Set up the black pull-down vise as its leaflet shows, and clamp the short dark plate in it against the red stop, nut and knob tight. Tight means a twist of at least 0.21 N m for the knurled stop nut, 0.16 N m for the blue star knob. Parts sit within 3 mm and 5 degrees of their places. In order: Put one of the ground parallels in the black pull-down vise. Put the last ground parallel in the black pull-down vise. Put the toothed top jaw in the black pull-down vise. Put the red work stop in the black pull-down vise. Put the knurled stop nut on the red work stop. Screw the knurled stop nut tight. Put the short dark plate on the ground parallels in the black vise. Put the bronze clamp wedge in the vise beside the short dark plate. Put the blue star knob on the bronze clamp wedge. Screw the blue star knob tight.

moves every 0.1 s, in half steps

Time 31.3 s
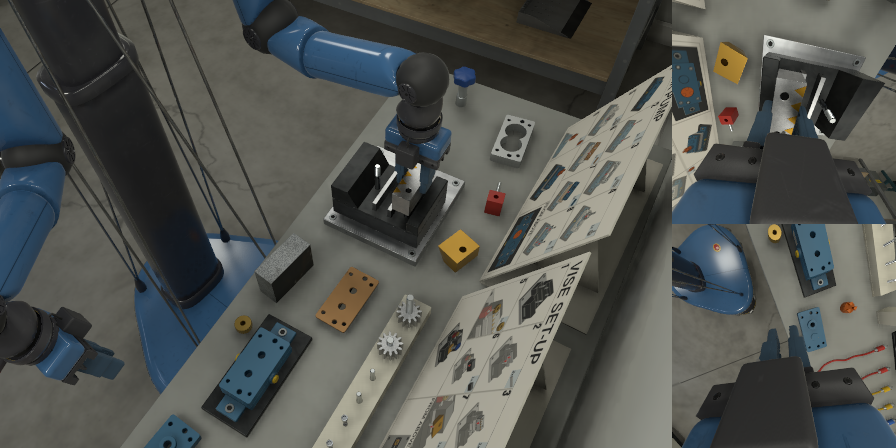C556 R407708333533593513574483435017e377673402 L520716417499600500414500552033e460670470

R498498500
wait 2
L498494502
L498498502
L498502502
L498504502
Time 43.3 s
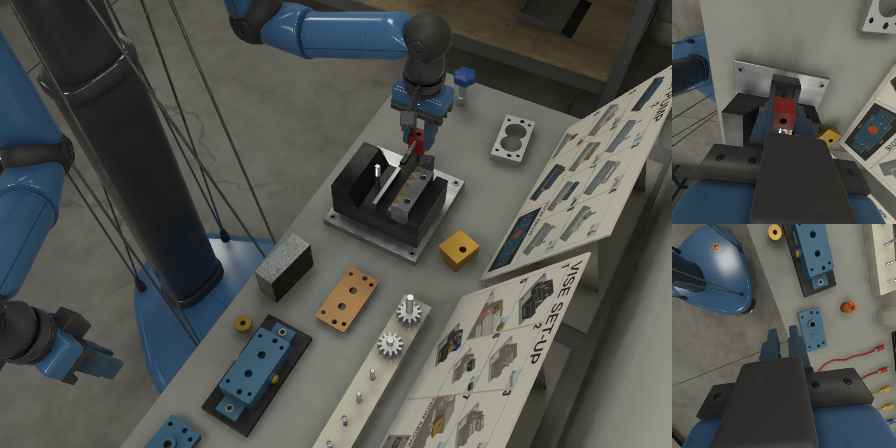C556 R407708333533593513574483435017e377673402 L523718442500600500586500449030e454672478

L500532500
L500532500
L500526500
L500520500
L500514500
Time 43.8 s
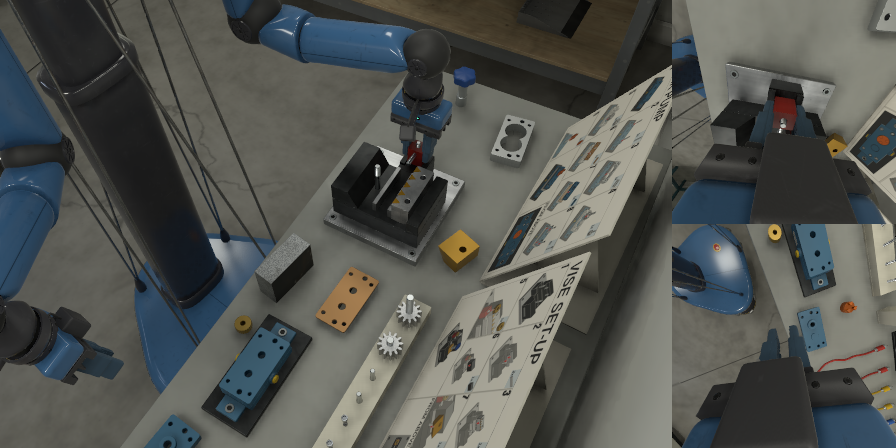C556 R407708333533593513574483435017e377673402 L523726442499600500586500449030e453672479

L500506500500500500515
L500502500500500500512
hold
hold
hold
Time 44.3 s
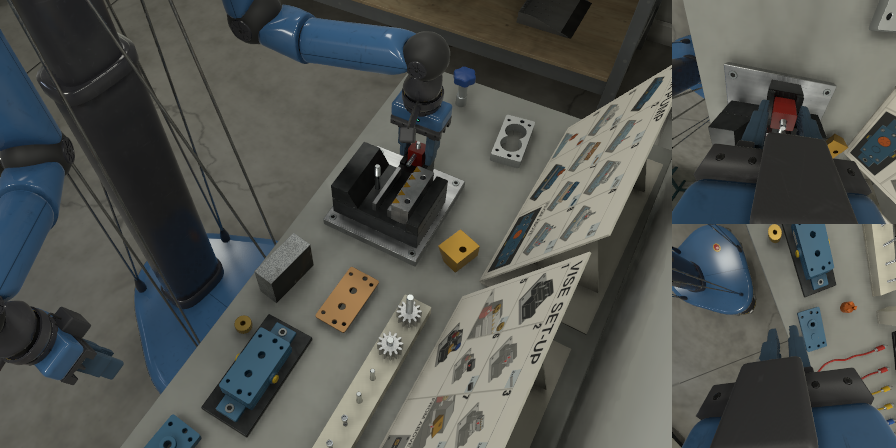C556 R407708333533593513574483435017e377673402 L524727442500600500586500449042e453672479

hold
L498482500
L496464498500502500500
L489446489500508500500
L476436476500514500504
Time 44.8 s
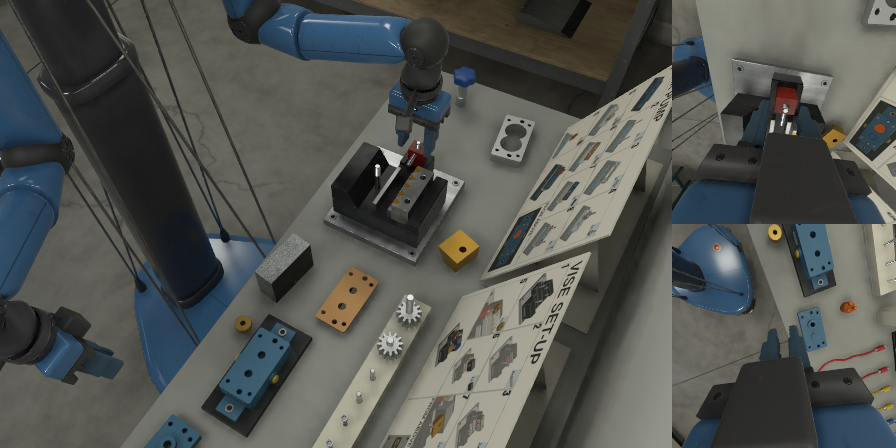C556 R407708334533593513574483435017e377673402 L522718440500600499584500445042e453672479

L457446457500524500500
L439464440500534500500
L427484429500542502500
L420500424500546502500
L418508420500546502500
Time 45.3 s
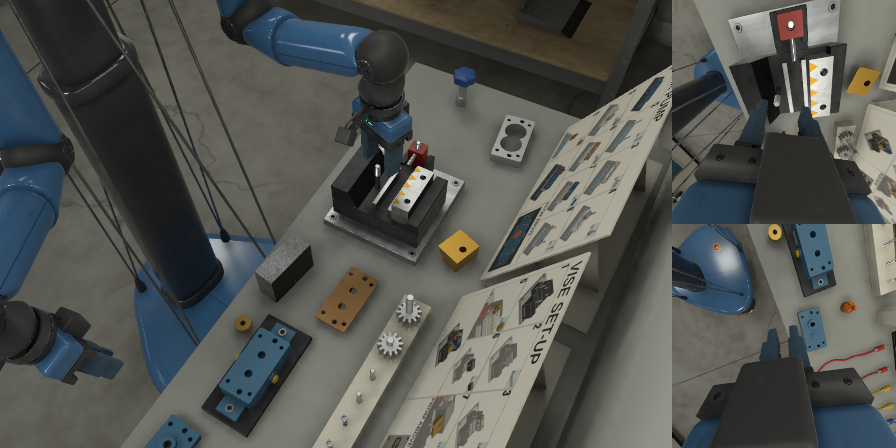C556 R407708333533593513574483435017e377673402 L503712422500600500559500419046e450672478

L418508420500546500500
L418508420500548500500
L418508420498548502500
L418508420498546502500
L420508420500546502500
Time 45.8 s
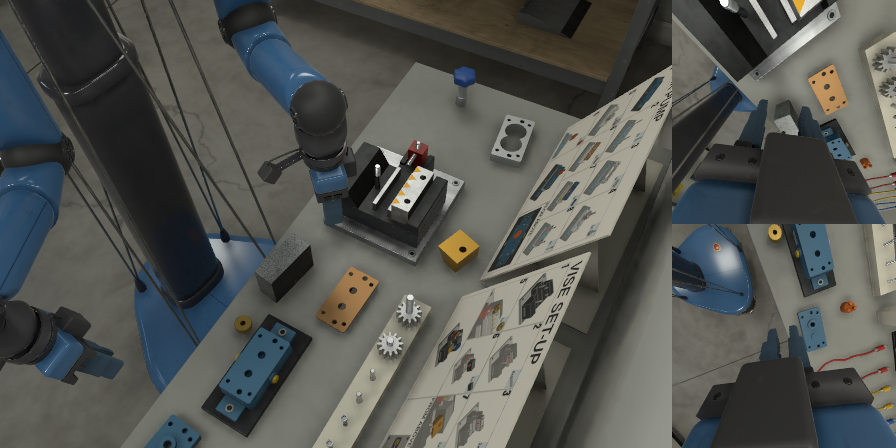C556 R407708333533593513574483435017e377673402 L481714401500600501519501402046e450672473

L418508420500548502500
L418508420498548502500
L418510420498546502500
L420512422498544500500
L424518423498544500500
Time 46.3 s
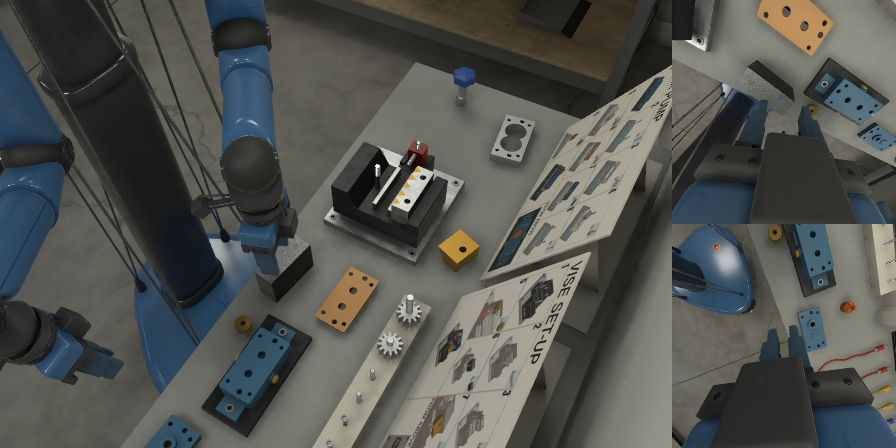C556 R407708333533593513574483435017e377673402 L459717379500600501475501403046e449669459

L428528427500542502500
L437544438500536502500
L448558450498530500500
L463562465498522500500
L478556480498512502500
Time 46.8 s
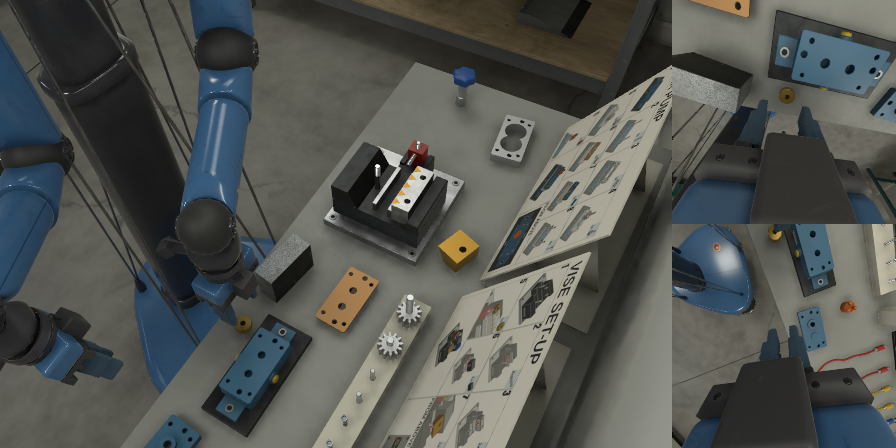C556 R407708333533593513574483435017e377673402 L445730365500600501449501414046e446665445

L491540493498506502500
L498524498
hold
L500502500
hold
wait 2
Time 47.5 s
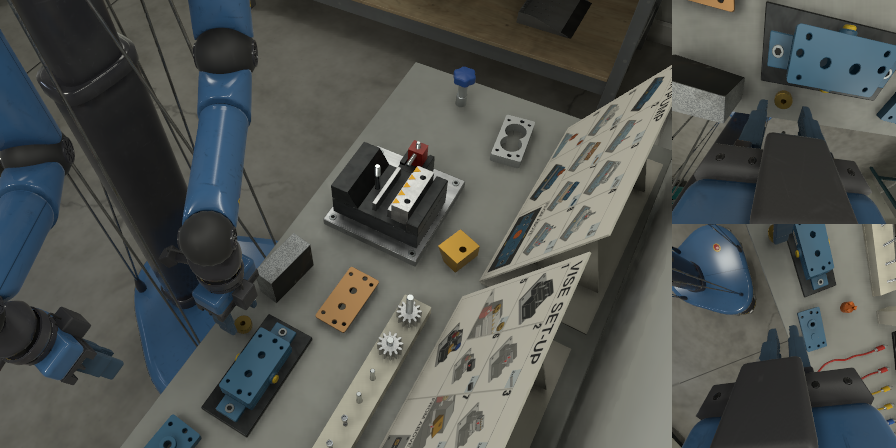C556 R407708333533593513574483435017e377673402 L444735365500600500448500415046e445664444

hold
L500502500
hold
hold
hold
L502510500
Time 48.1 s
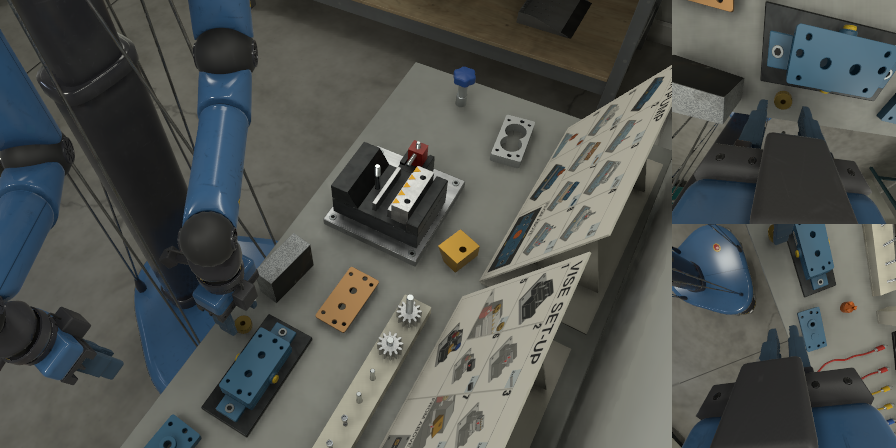C556 R407708333533593513574483435017e377673402 L445735365500600500448500415046e445664443

L502522502500500498500
L502534502
L500540502
L500534500
L500520500
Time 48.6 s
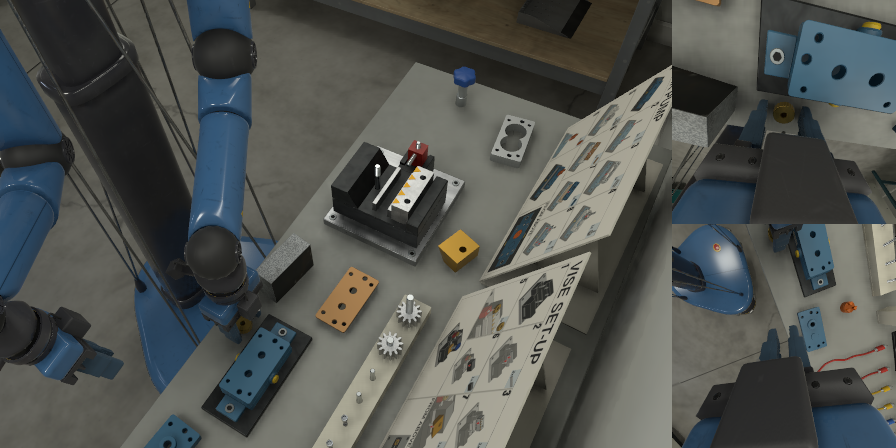C556 R407708333533593513574483435017e377673402 L445744365500600501448501415046e445663441

L500508500
hold
hold
L500498500500498500460
L500500500500498500460
L500500500500500500460
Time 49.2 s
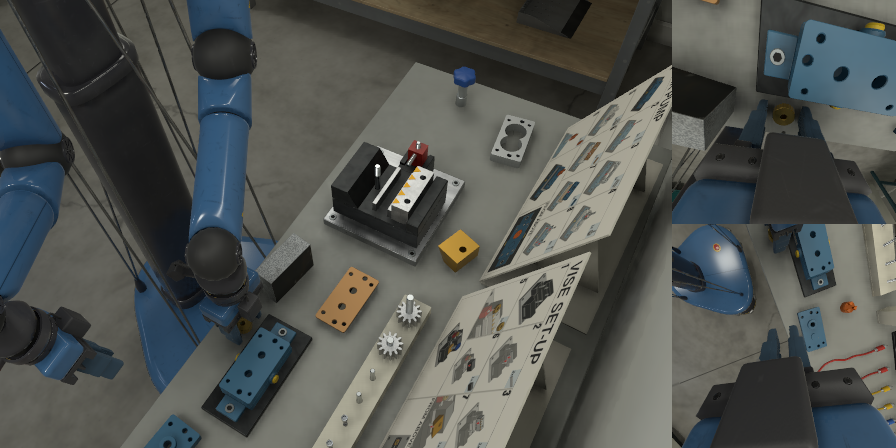C556 R407708333533593513574483435017e377673402 L445745365500600500449500414046e445663441

hold
hold
L500498500500500500468
hold
L500492500
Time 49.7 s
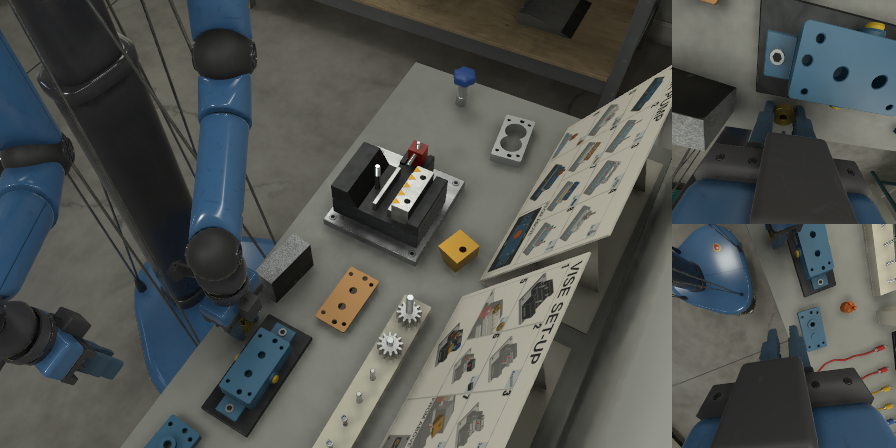C556 R407708333533593513574483435017e377673402 L445745365500600500448501414029e445663441

L500482500
L500468500
L500458500
L500462502
L500474502
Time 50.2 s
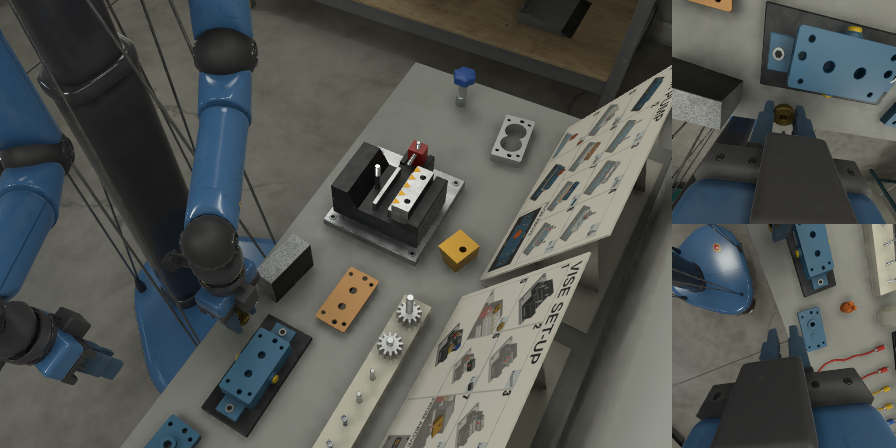C556 R407708333533593513574483435017e377673402 L445737365500600500448500414029e445664444

L500486500
hold
hold
hold
L502482502500498500500
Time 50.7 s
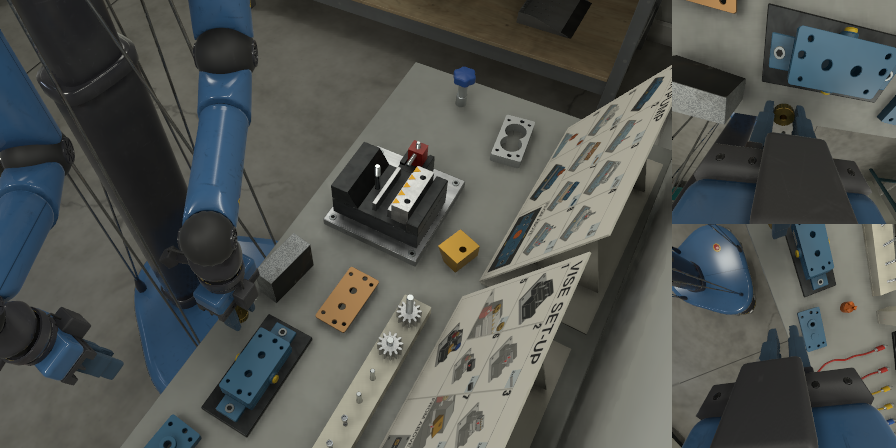C556 R407708333533593513574483435017e377673402 L445734365500600501449501414029e445664444

L506464506500494500500
L517446519500480500500
L530436532500466500500
L548440549500448500500
L563450564500432500500
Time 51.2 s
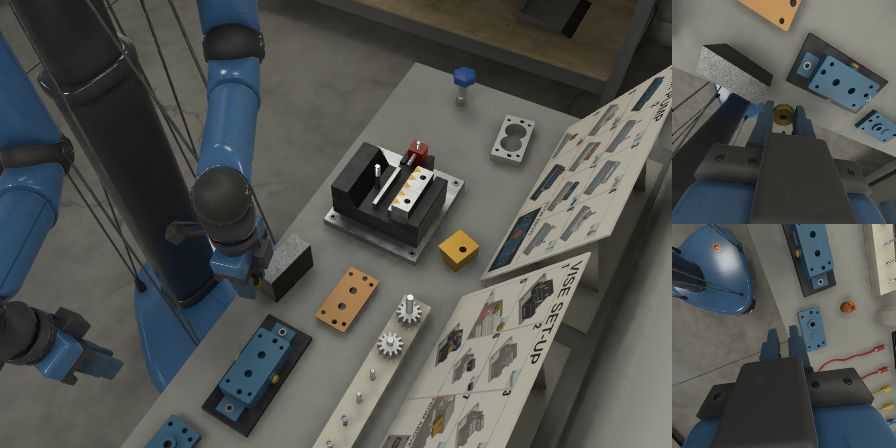C556 R407708333533593513574483435017e377673402 L452721372500600500472500404029e447667451

L572466573500422500500
L576480577502418500500
L580488578502414500500
L580492578502412500500
L580494578502412500500
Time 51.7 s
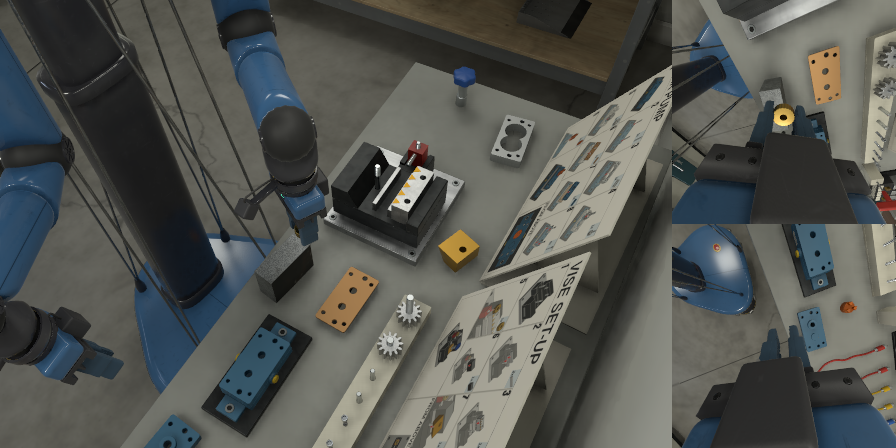C556 R407708333533593513574483435017e377673402 L475714394499600500555500417029e450671467

L578494578502414498500
L578496578502414498500
L580496580500412500500
L580494580500412500500
L580494580502412498500
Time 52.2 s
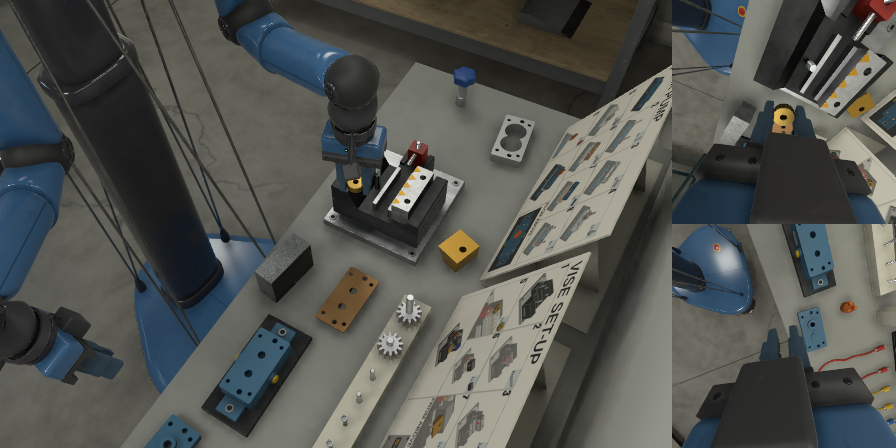C556 R407708333533593513574483435017e377673402 L497713416499600499599501484029e450672477

L580494578502412498500
L580494578502414500500
L580496578502414500500
L576500575502416498500
L565506565502430498500
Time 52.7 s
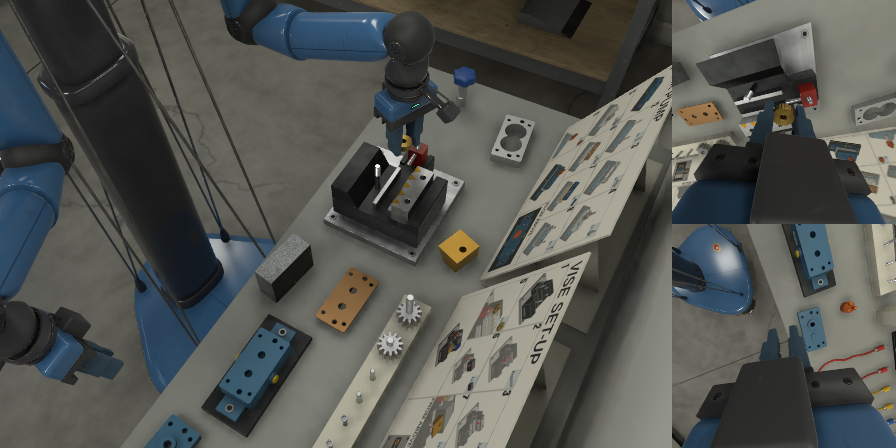C556 R407708333533593513574483435017e377673402 L518712436500600500580500560029e452672478

L550512550502446500500
L530514530502466500500
L515514515502484498500
L504508506500494498500
L500502500500498500500
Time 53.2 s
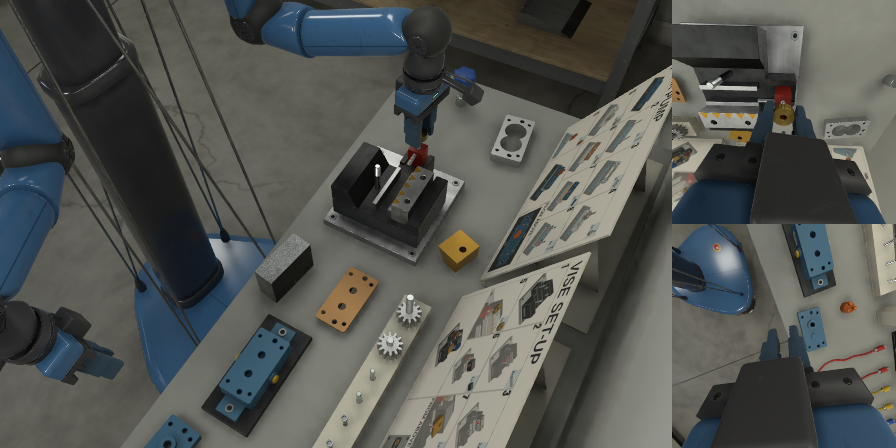C556 R407708333533593513574483435017e377673402 L524715442500600500565500576029e454672478

hold
hold
L500502502
L500504500
L500506500
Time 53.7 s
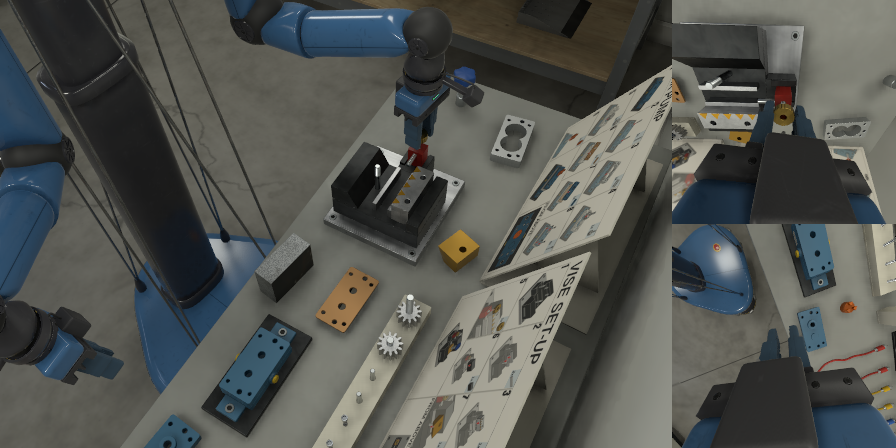C556 R407708333533593513574483435017e377673402 L524716442500600500565500576029e454672478

L500510500
L498512500498500500500
L498510500
L500508500
L500506500
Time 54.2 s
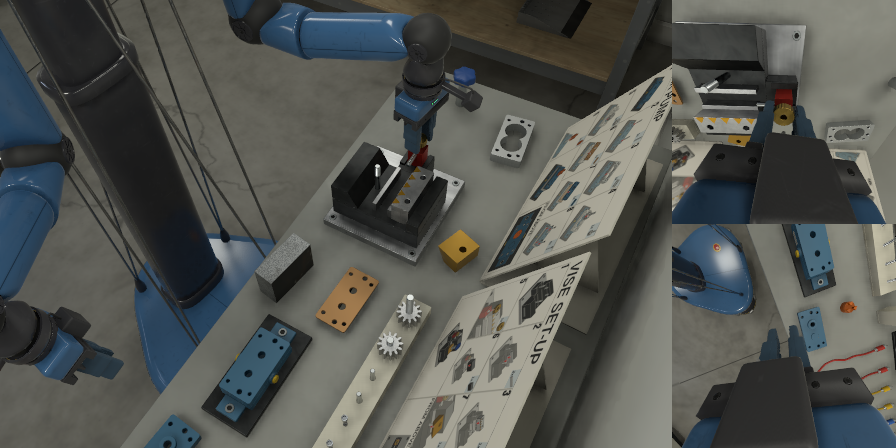C556 R407708333533593513574483435017e377673402 L523719442500600500565500576029e453672478

hold
hold
L500502500500550500500
L500502500500600500500
L500502500500616500500
L500502500500618500500
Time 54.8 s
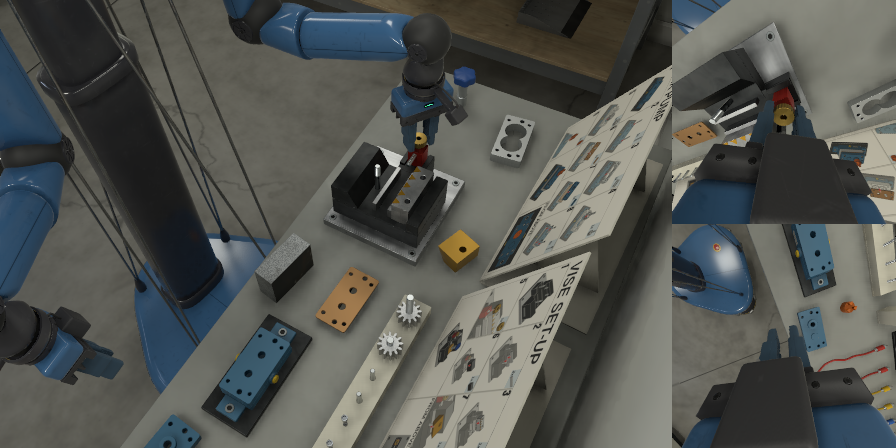C556 R407708333533593513574483435017e377673402 L523719442500600500596500527029e454672478

L500502500500618500500
L500502500500618500500
L500502500500620500500
L500502500500620500500
L500502500500618500500
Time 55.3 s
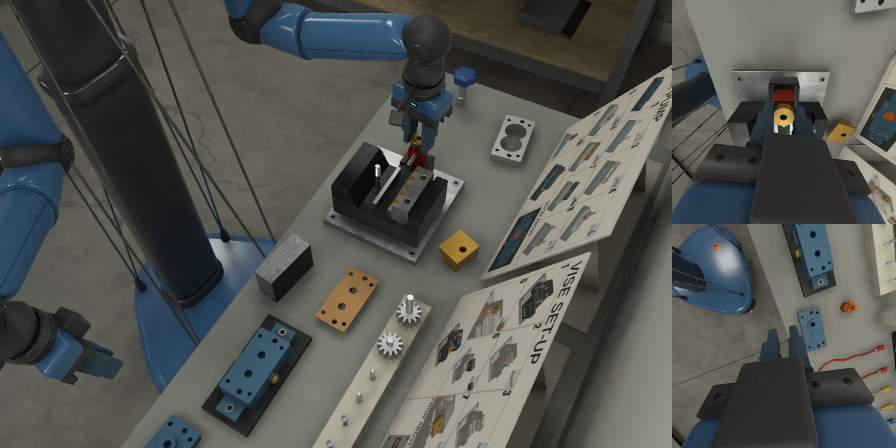C556 R407708333533593513574483435017e377673402 L523719442500600500567500425029e454672478

L500502500500618500500
L500502500500618500500
L500502500500620500500
L500502500500620500500
L500502500500618500500
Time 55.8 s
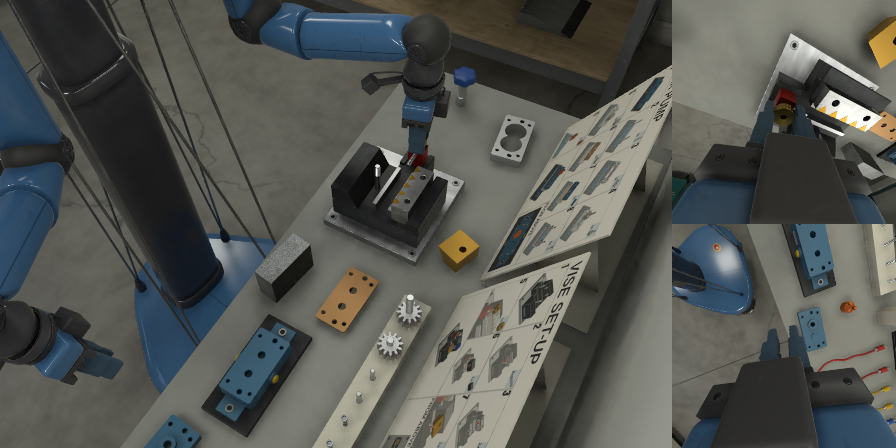C556 R407708333533593513574483435017e377673402 L523719442500600500473500404029e454672478

L500502500500618500500
L500502500500618500500
L500502500500618500500
L500502500500620500500
L500502500500620500500
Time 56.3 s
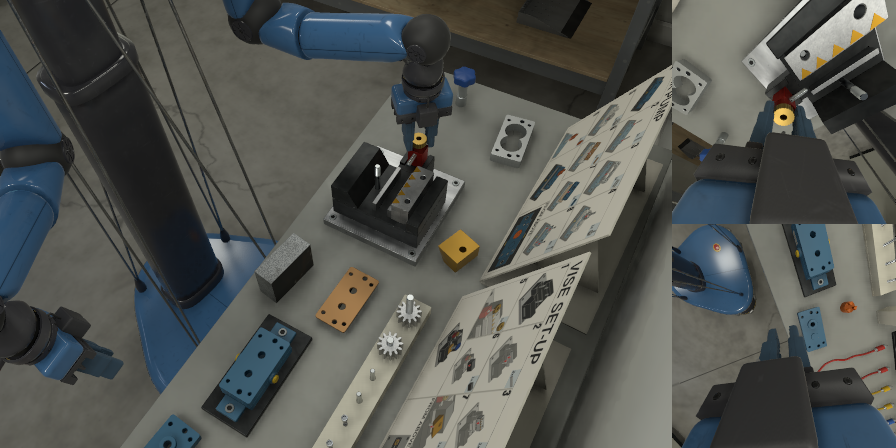C556 R407708333533593513574483435017e377673402 L523719442500600500400500494029e453672478

L500502500500618500500
L500502500500618500500
L500502500500618500500
L500502500500620500500
L500502500500618500500
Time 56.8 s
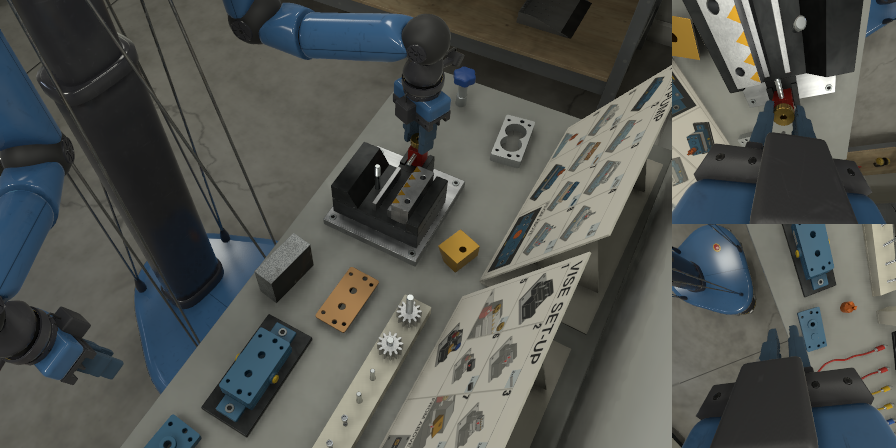C556 R407708333533593513574483435017e377673402 L523719442500600500451500587029e453672479

L500502500500618500500
L500502500500612500500
L500502500500570500500
hold
hold
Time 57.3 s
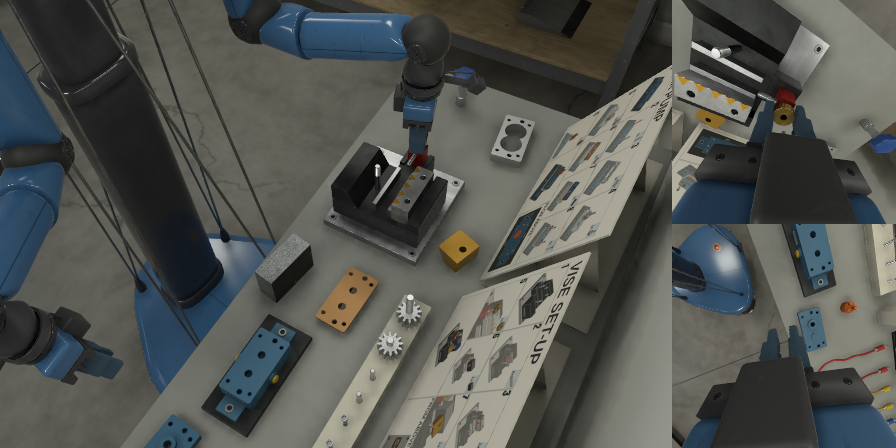C556 R407708333533593513574483435017e377673402 L523719442500600500523500597029e453672479

hold
L500502500500502500514
L500502500500502500508
hold
hold
hold
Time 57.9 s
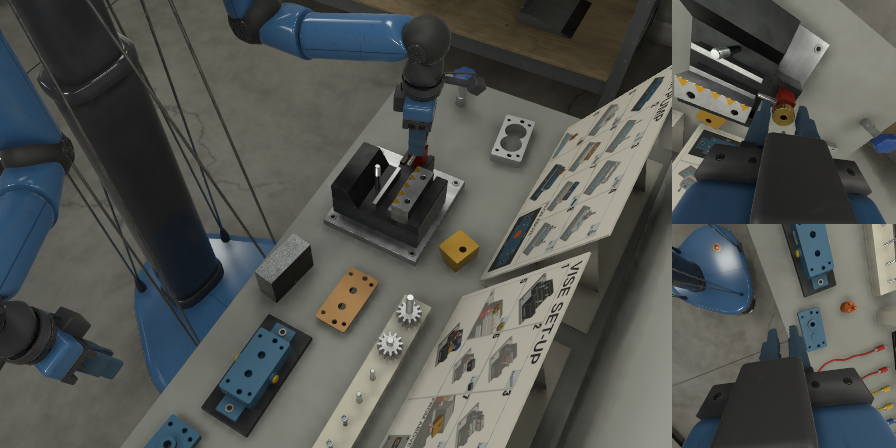C556 R407708333533593513574483435017e377673402 L523719442500600500524500597037e453672479

hold
L500500500500472500500
L500498500500426500500
L500498500500394500500
L500498500500384500500
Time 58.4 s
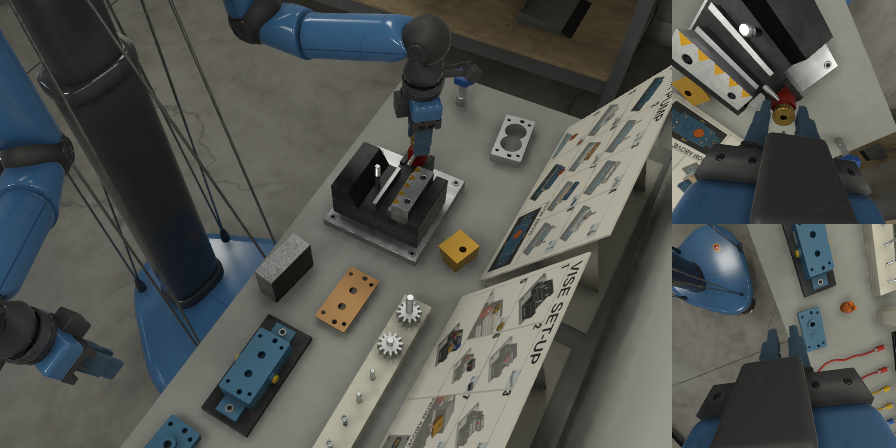C556 R407708333533593513574483435017e377673402 L523719442500600500476500597037e453672479

L500498500500384500500
L500498500500384500500
L500500500500382500500
L500500502500382500500
L500500502500382500500
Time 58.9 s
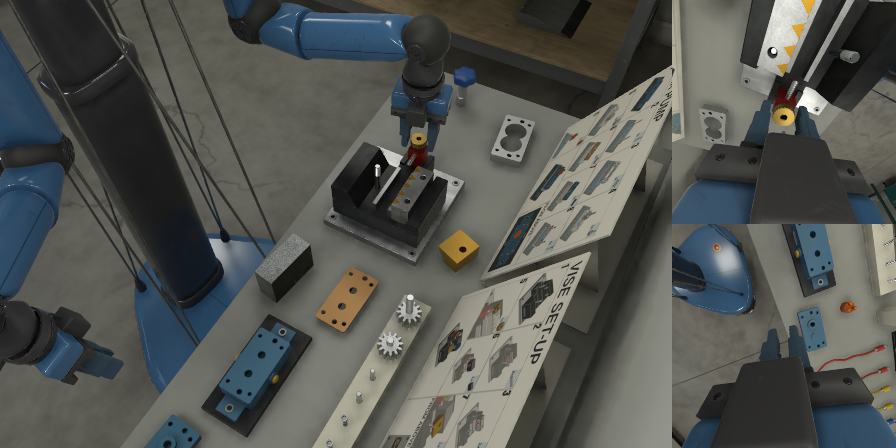C556 R407708333533593513574483435017e377673402 L524719442501600500402501521037e453672479

L500500500500384500500
L500500500500384500500
L500498500500382500500
L500498500500382500500
L500500500500384500500
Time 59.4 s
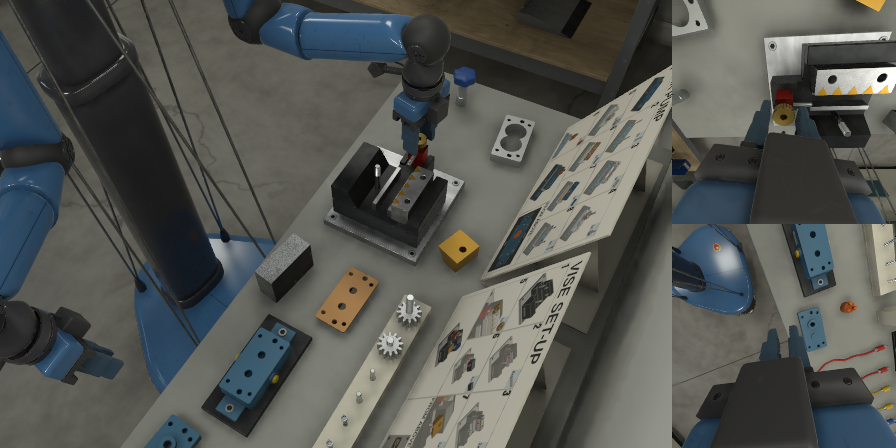C556 R407708333533593513574483435017e377673402 L524719442501600500439501421037e453672478

L500500500500384500500
L500500500500382500500
L500500500498382500500
L500500500498384500500
L498500500500384500500
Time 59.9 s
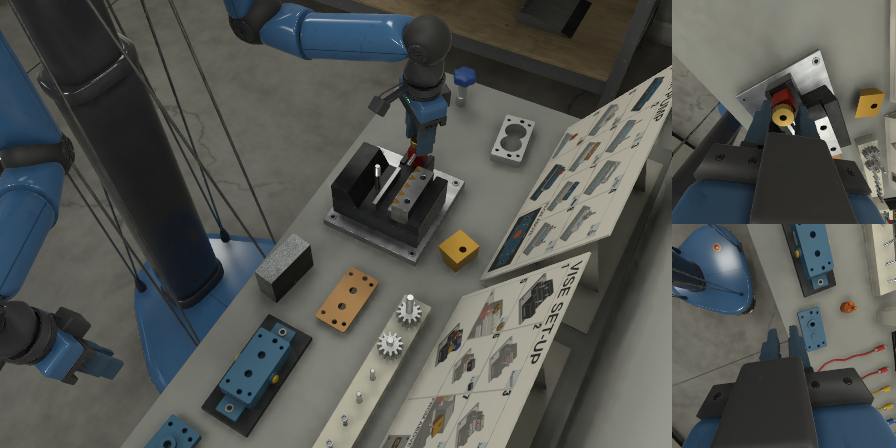C556 R407708333533593513574483435017e377673402 L524719442500600500534500406037e454672478

L498500500500382500500
L500498500500382500500
L500498500500382500500
L500500500500384500500
L500500500500384500500
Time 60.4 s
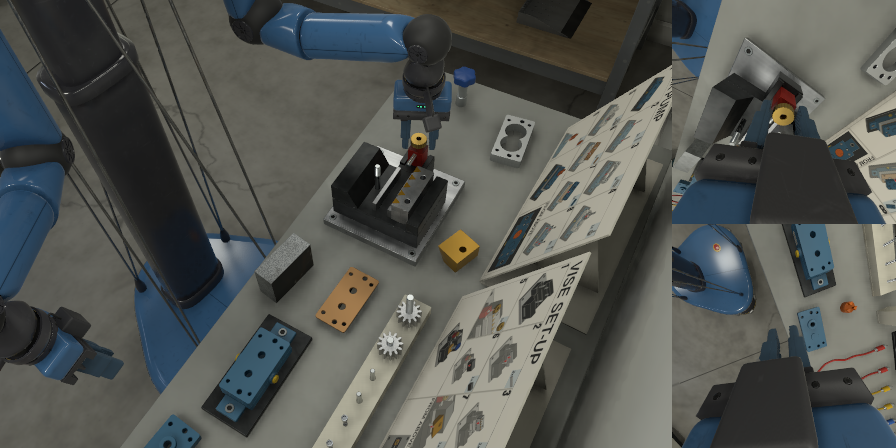C556 R407708333533593513574483435017e377673402 L524719442500600500599500489037e454672478

L500500500500382500500
L500500500500382500500
L500500502500410500500
L500500500500458500500
hold
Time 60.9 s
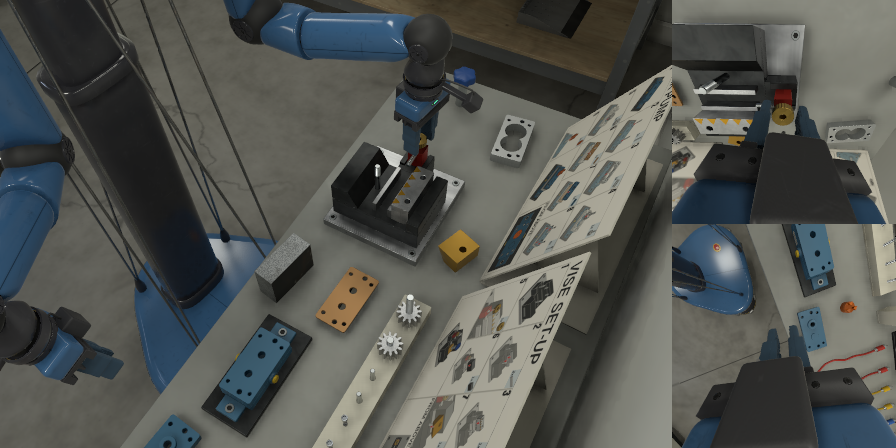C556 R407708333533593513574483435017e377673402 L524719442500600500565501576037e454672478

L500498500
hold
L500500500500500500463
hold
hold
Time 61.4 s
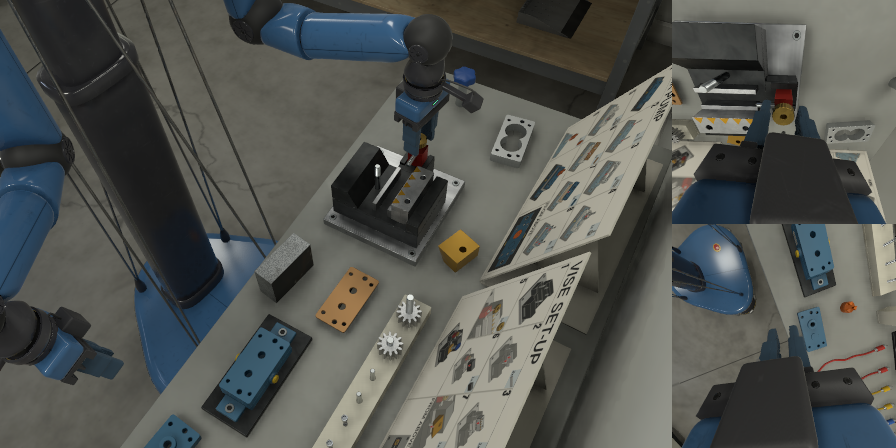C556 R407708333533593513574483435017e377673402 L524719442500600500565500576033e454672478

hold
hold
hold
L500498502500526500500
L500500502500574500500
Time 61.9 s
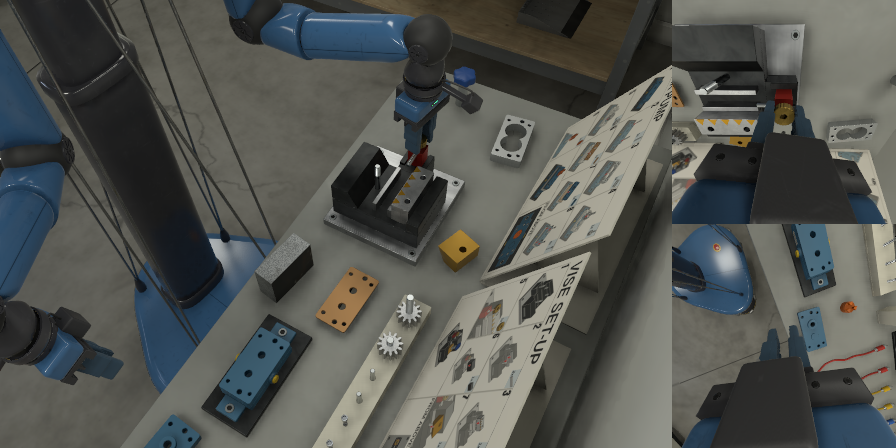C556 R407708333533593513574483435017e377673402 L524719442499600500571501571027e454672478

L500500502500606500500
L500500502500616500500
L500500502500618500500
L500500502500618500500
L500500502500616500500
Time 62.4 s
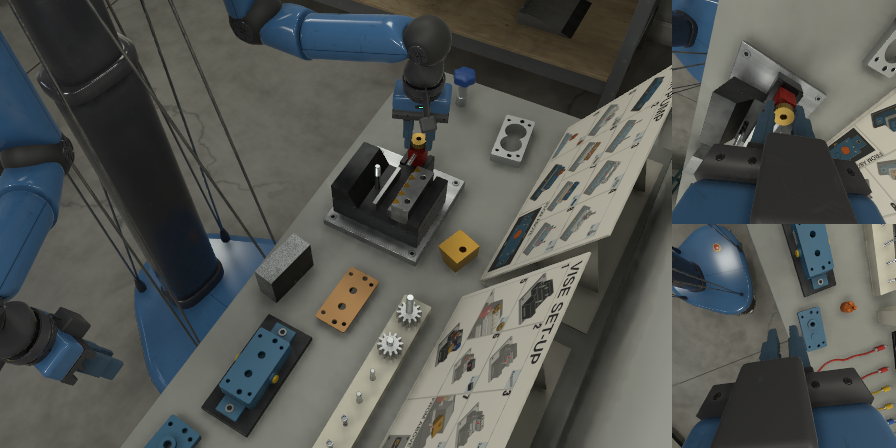C556 R407708333533593513574483435017e377673402 L523719442500600500596500471027e454672478

L500500502500616500500
L502500502500618500500
L502500502500618500500
L502500502500618500500
L502500502500618500500
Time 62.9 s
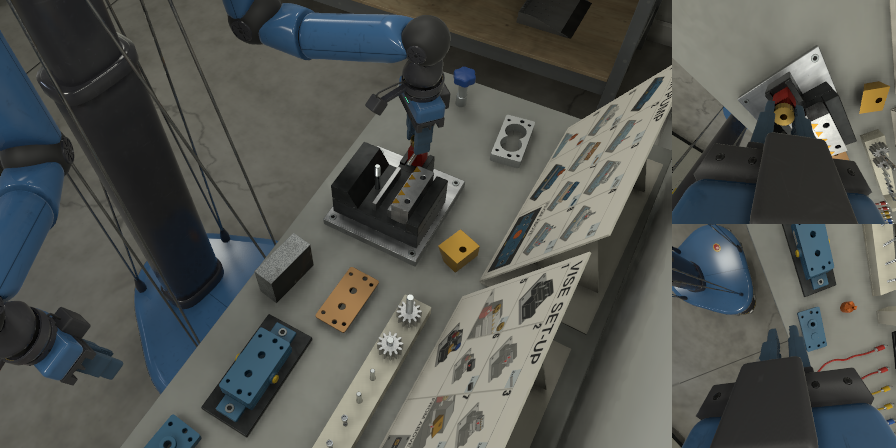C556 R407708333533593513574483435017e377673402 L523719442500600500516500401027e453672478

L502500500500618500500
L502500500500616500500
L502500500500616500500
L502500500500616500500
L502500500500618500500
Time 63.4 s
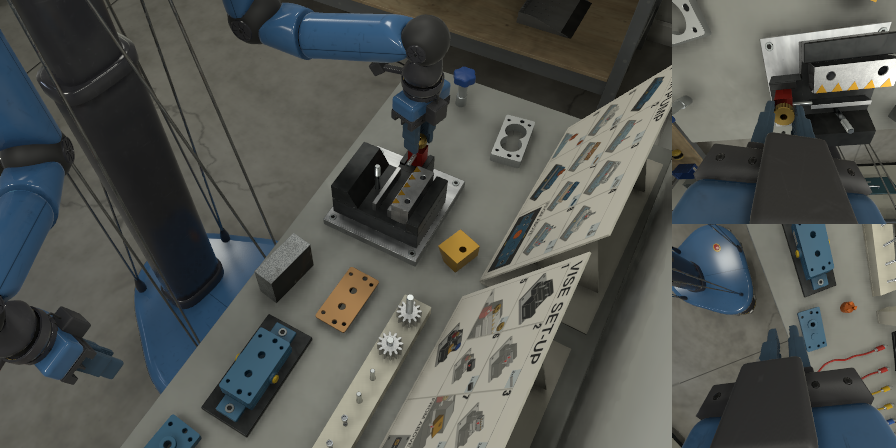C556 R407708334533593513574483435017e377673402 L523719442500600500419500442027e453672479

L502500500500618500500
L502500500500618500500
L500500500500618500500
L500500500500616500500
L500500500500616500500
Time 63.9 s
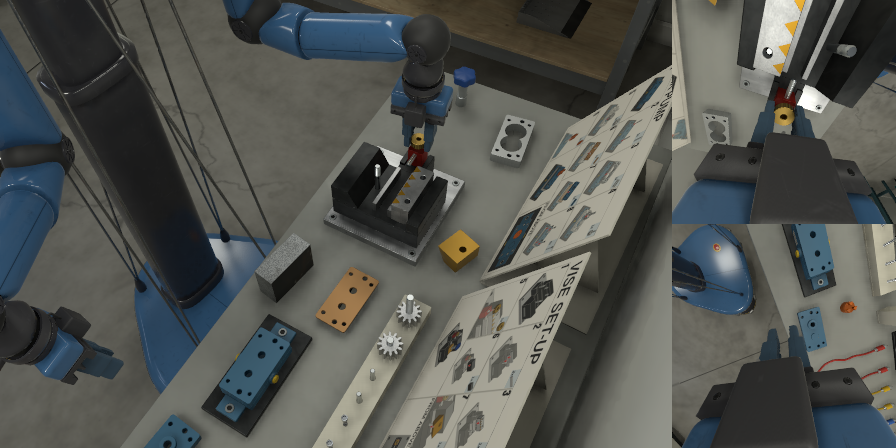C556 R407708333533593513574483435017e377673402 L524719442500600500412500548027e453672479

L500500500500618500500
L500500500500618500500
L500500500500616500500
L500500500500616500500
L500500500500592500500
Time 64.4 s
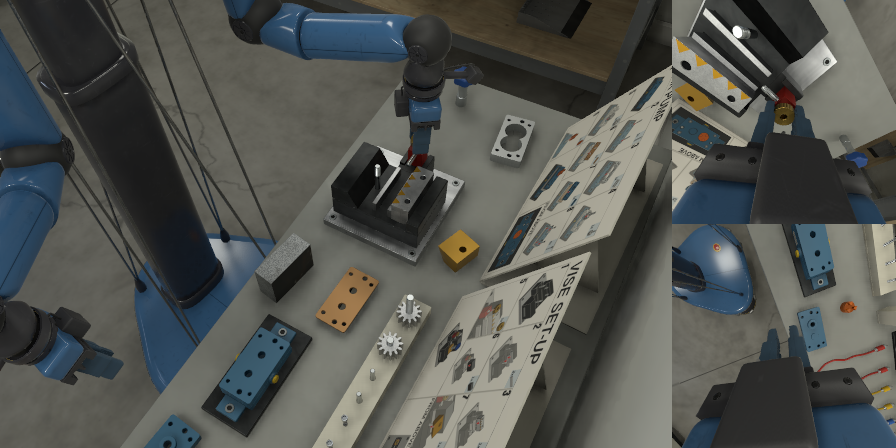C556 R407708333533593513574483435017e377673402 L524719442500600500493500600027e454672478

L500500500500544500500
hold
hold
L500500500500500500514
L500500500500500500510
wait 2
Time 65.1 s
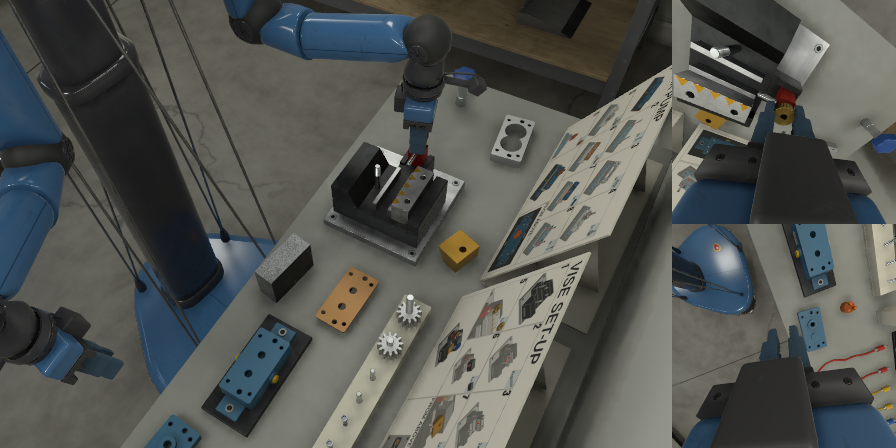C556 R407708333533593513574483435017e377673402 L524719442500600500524500597033e454672478

hold
hold
L498498500500492500500
L498498500500450500500
L500500500500406500500
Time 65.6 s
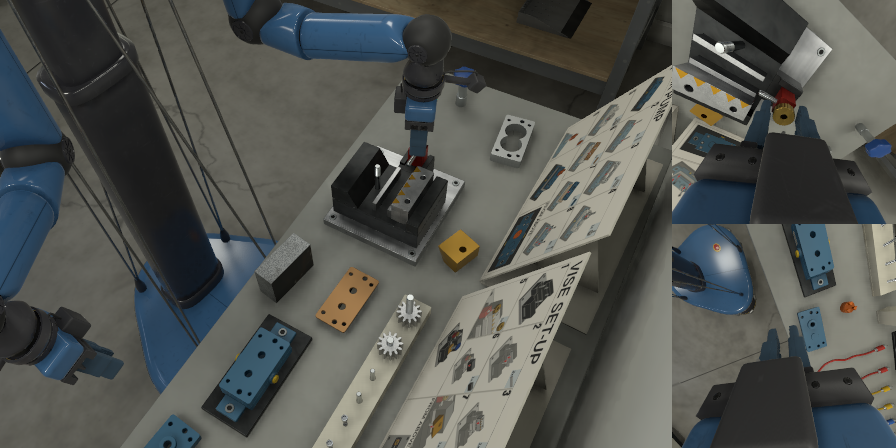C556 R407708333533593513574483435017e377673402 L523719442500600500507500600037e453672478

L500500502500386500500
L500500502500384500500
L500500500500384500500
L500500500500382500500
L500500500500382500500
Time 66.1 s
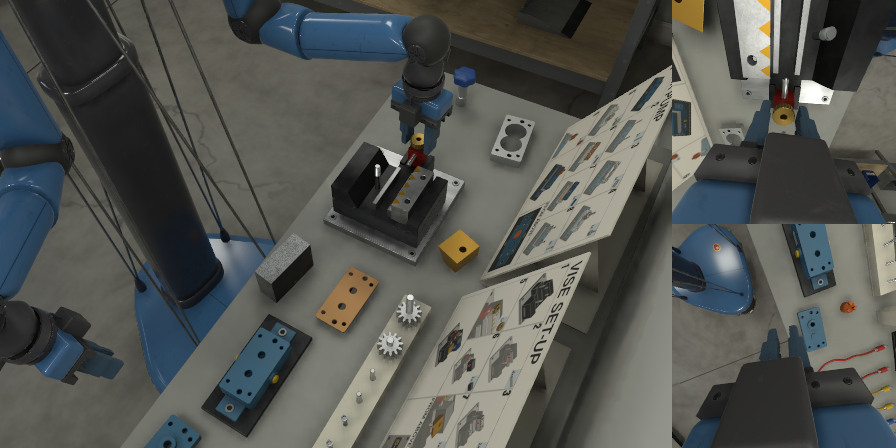C556 R407708333533593513574483435017e377673402 L523719442500600499414501552037e453672479

L500498500500384500500
L500498500500384500500
L500500500500382500500
L500500500500382500500
L500500500500384502500
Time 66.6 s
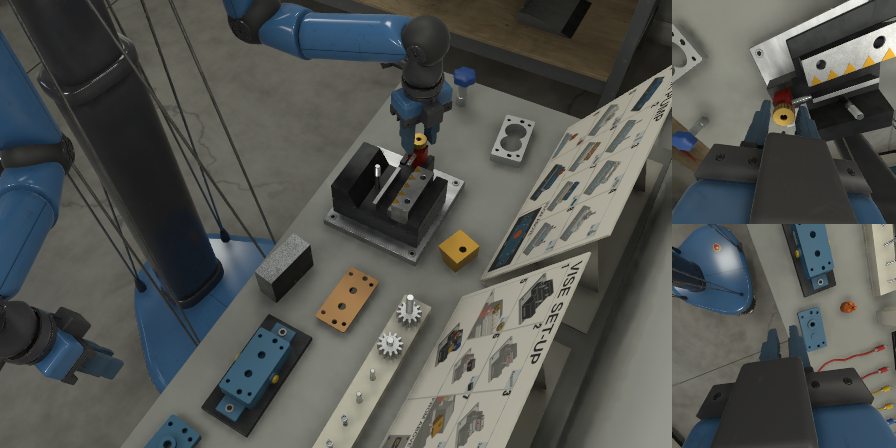C556 R407708333533593513574483435017e377673402 L524719442501600500416501445037e453672479

L500500500500384500500
L500500500500384500500
L500498500500382500500
L500498500500382500500
L500500500500384500500
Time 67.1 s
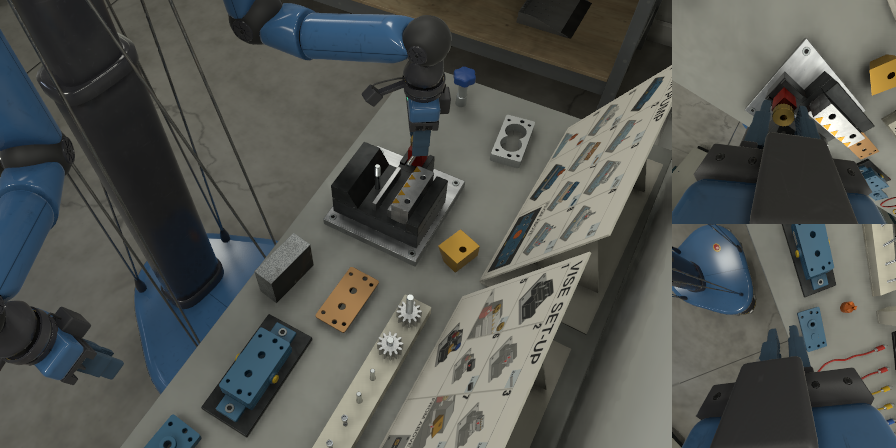C556 R407708333533593513574483435017e377673402 L524719442500600500512500401037e454672478

L500500500500384500500
L500500500500382500500
L498500500500382500500
L498500500500384500500
L500498500500384500500
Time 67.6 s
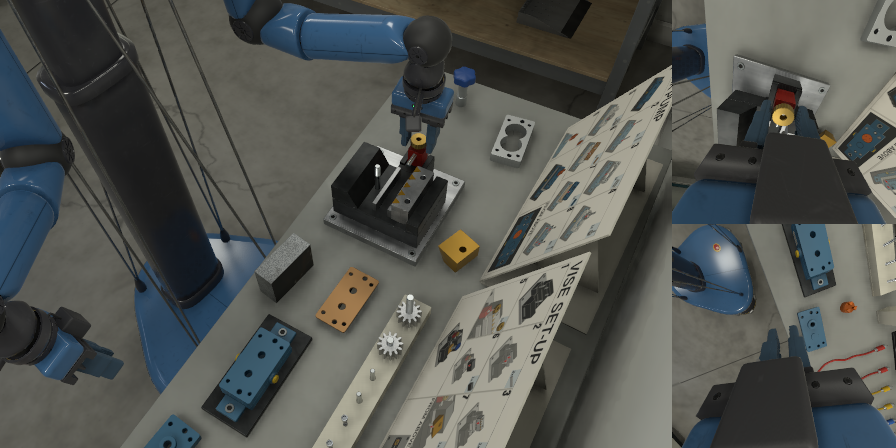C556 R407708333533593513574483435017e377673402 L523719442499600500595501467037e454672478

L500498502500382500500
L500500500500382498500
L500500500500384498500
L500500500500392500500
L500500500500432500500
